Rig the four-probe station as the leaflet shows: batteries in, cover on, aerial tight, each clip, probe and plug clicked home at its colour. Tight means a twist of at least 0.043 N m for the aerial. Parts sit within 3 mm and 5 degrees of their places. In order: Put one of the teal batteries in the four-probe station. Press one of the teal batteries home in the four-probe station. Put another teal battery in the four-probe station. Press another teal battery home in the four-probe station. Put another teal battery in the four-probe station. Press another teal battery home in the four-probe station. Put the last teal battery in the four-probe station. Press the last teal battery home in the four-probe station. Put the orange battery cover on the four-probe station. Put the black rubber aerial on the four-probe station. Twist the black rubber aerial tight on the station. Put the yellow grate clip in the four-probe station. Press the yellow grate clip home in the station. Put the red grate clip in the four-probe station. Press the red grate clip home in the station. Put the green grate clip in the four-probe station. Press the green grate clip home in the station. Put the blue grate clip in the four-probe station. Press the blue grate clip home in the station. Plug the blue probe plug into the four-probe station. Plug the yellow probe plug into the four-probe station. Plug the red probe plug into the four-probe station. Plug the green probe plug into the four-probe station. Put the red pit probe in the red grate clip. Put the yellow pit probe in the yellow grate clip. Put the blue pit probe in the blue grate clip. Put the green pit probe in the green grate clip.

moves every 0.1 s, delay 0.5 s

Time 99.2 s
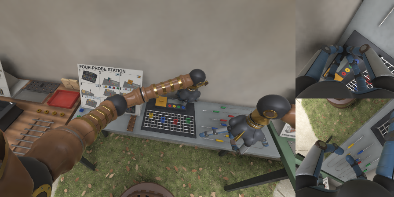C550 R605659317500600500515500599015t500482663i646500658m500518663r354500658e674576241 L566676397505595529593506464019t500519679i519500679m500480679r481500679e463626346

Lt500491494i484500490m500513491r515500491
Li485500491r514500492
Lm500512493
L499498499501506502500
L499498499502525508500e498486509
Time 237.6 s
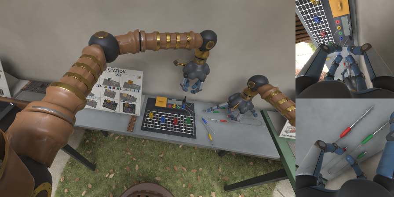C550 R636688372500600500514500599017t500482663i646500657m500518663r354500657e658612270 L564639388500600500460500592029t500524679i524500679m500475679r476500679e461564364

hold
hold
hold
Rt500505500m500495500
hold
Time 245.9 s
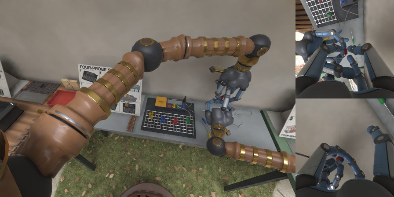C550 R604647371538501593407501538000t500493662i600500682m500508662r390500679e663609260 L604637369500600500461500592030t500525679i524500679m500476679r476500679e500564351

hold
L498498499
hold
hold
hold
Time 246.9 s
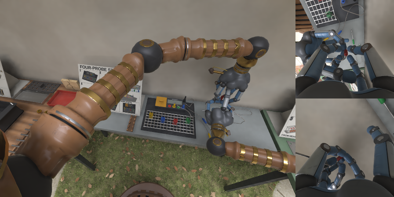C550 R604647371538501593407501538000t500493662i600500682m500508662r390500679e663609260 L604637369500600500461500592030t500525679i524500679m500476679r476500679e500564351

Lt500495500i494500500m500505500r506500500
Lt500495500i494500499m500505500r506500499
Lt500495500i493500499m500506500r506500499
Lt500499500i498500499m500506500r502500499
Lt500499499i497500499m500502499r503500499
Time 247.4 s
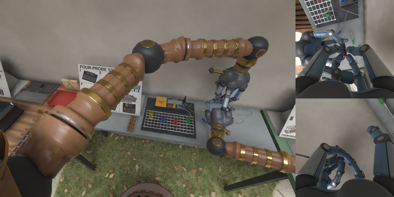C550 R604647371538501593407501538000t500493662i600500682m500508662r390500679e663609260 L604638370500600500461500592020t500520679i519500679m500480679r481500679e501564350

Lt500494497i491500495m500508495r509500495
Lt500490495i485500492m500513492r515500492
Lt500487494i482500490m500517490r518500490
Rt500496501i538500481m500504501r471500485 Lt500486493i479500488m500519489r521500488
Rt500489501m500511501r465500480 Lt500482489i473500482m500526483r527500482
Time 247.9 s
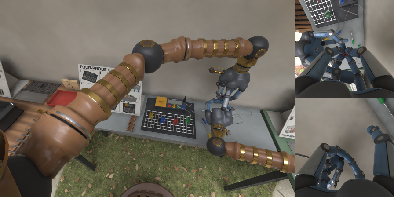C550 R604647371538501593407501538000t500493662i600500682m500508662r390500679e663609260 L604637370500600500461500592010t500515680i514500680m500486680r485500680e501564350

Rt500486501i532500483m500514501 Lt500482488i472501481m500527482r528501481
Rt500491500i515500490m500509501r487500489 Lt500482488
Rt500498499i509500493m500503500r488500489
Rt500502500i506500495m500499500r489500490
R498499499t500502500 L498499500
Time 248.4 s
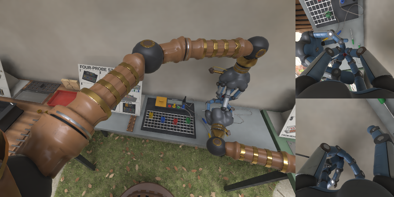C550 R604647370538501593407501538000t500491662i619500675m500508662r375500673e663609260 L604638370500600500461500592007t500513679i513499680m500487679r486499679e501564350

R497501497r488500489 L498494500
R496504493i501500499r488500488 L498488500
R495504488r490500490 L499485499e506490496
R492502482r496500496 L499485498e507490496
R488500474r499500499 L498490498e507496497
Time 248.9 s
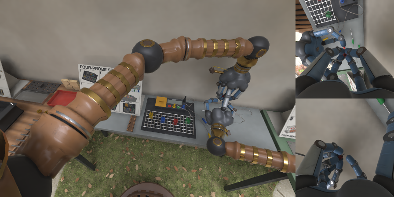C550 R604647371538501593407501538018t500481663i644500659m500519663r362500664e663609260 L604637370500600500461500592007t500513679i512499679m500487679r486499679e500564350

R486499469 L498496499e504502498
R487499471r498500498
R489500478e498511485
R494500488e500510486
R498499496501500500500e501503494
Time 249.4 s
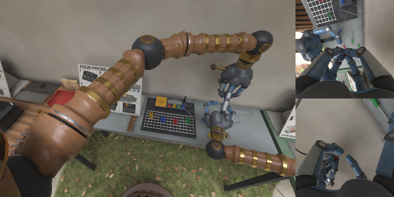C550 R601648364538501593407501538016t500482663i646500658m500518663r354500658e663611258 L604631370500600500461500592007t500513679i512499679m500487679r486499679e501559350

Rr498500498e500500499
hold
L497497499
L493488500
Rr497500497 L488477502500499500500
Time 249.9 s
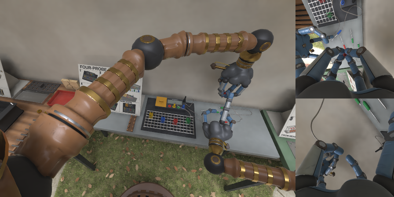C550 R597649353538501593407501538016t500482663i646500658m500518663r355500659e662615252 L604631370500600500461500592007t500513679i512499679m500487679r486499679e501560350

L480463504500498500500
L470456506500497500500e477478510
L456464510500497500500e463479515
L445478514500497500500e452487518
L438490516499497500500e445494518
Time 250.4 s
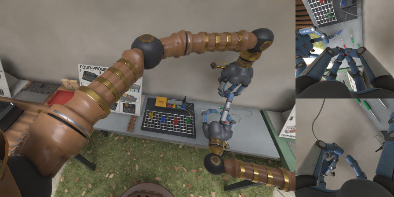C550 R597649353537500593407500537016t500482663i646500658m500518663r356500659e661615252 L602628371500600500461500592007t500513679i512499679m500487679r486499679e498558352

L436496517499497501500e444499515
L436500516499497501500e444502512
L438504515499497501500e446505509
L448520513499496501500e454512506
L460540510499496501500e465521504
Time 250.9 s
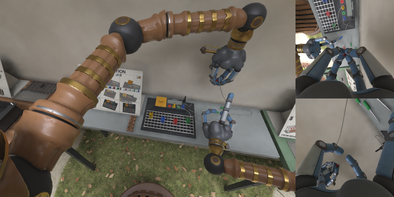C550 R597649354537500593407500537016t500482663i646500658m500518663r356500660e662615252 L581611376501600501456499590007t500513679i512499679m500487679r486499679e474548361

L474555506500497501500e477529503
L484561503500497500500e488535503
Re500499501 L488563501500497500500e492536502
Re500503501 L488562502500497500500e493534500
L488559501500497500500e494533499
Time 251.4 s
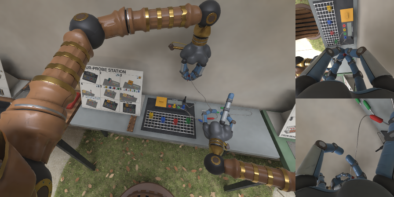C550 R597649353537500593407500537016t500482663i646500658m500518663r356500660e663615252 L551617385501600501450499587007t500513679i512499679m500487679r486499679e446553365

L489552501501497499500e494530498
L491541501e496524498
L493527500501498500500
L496512500
hold
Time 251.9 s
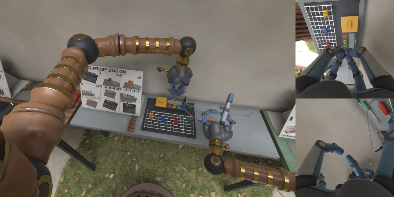C550 R597649353537500593407500537016t500482663i646500658m500518663r356500660e662615252 L543651387500600500445500584007t500513679i512499679m500487679r486499679e440571366

L499499499
hold
L499500499
L499504499
L499509499500500499500
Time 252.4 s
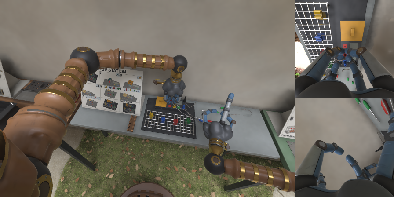C550 R597649353537500593407500537016t500482663i646500658m500518663r356500660e662615252 L540668388500600501442499582007t500513679i512499679m500487679r486499679e439579365

L498511500
L498509500
L499506499
L499505499
L499504499
